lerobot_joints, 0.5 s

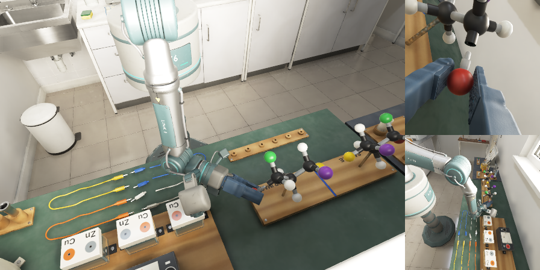R joints 19 91 79 -55 -77 146, 718 -32 115, 82 56 -12, 48 -56 67, 26. Torso joints 409. Base. Camera 914 -285 683, -61 31 -73, 49 87 -4
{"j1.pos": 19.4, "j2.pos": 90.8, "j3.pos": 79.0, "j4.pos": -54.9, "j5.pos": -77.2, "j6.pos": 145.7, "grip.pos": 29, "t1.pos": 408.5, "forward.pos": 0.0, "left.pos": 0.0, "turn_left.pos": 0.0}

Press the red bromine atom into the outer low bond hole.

{"j1.pos": 19.0, "j2.pos": 90.6, "j3.pos": 79.0, "j4.pos": -55.5, "j5.pos": -77.6, "j6.pos": 145.8, "grip.pos": 0, "t1.pos": 408.5, "forward.pos": 0.1, "left.pos": 0.0, "turn_left.pos": 0.0}
